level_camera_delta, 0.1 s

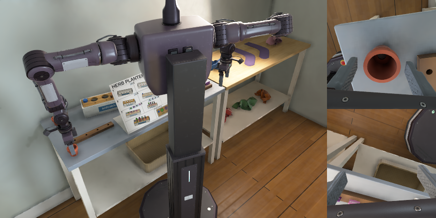R 336 787 1349, 0 100 0, -48 0 -88, 110. L -521 934 956, 0 100 0, -41 0 91, 74. Base. Camera 985, -2 59 81, 100 4 0

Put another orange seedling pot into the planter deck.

L500501501500500500473 B500500500
